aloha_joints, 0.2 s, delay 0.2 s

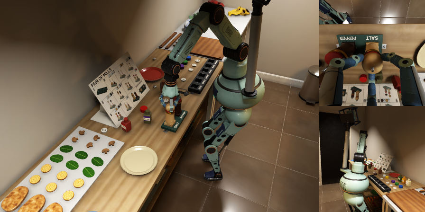R joints -44 31 94 -5 50 10, 375 366 141, -1 0 -100, 80 59 0, 47, tips 0 -30 147, 28 16 146, -28 16 146. Torso joints 294. Base. Camera 377 1540 1088, 4 -78 -63, -100 -4 -1
[-0.761, 0.536, 1.645, -0.093, 0.879, 0.181, 0.33, 0.000, -0.030, 0.147, 0.028, 0.016, 0.146, -0.028, 0.016, 0.146, 0.294, 0.000, 0.000, 0.000]

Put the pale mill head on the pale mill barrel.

[-0.756, 0.473, 1.631, -0.087, 0.956, 0.166, 0.53, 0.000, -0.046, 0.147, 0.040, 0.023, 0.146, -0.040, 0.023, 0.146, 0.294, 0.000, 0.000, 0.000]
